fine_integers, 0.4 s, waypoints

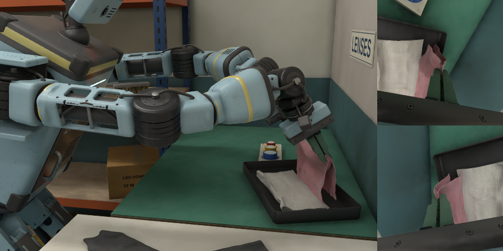R 773 -144 934, 50 9 -86, -85 -15 -51, 3. L 739 41 933, 50 8 -86, 85 14 50, 3. Base. Camera 541 -1067 1245, -10 96 -25, 100 10 -2
77304,-14360,93377,-20650,17316,-4746,258,73882,4057,93280,17725,20919,5593,269,0,0,0

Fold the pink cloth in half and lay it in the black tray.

71346,-15457,89315,-21524,18003,-3877,477,68027,2962,89191,18361,21660,4443,598,-25,-18,3
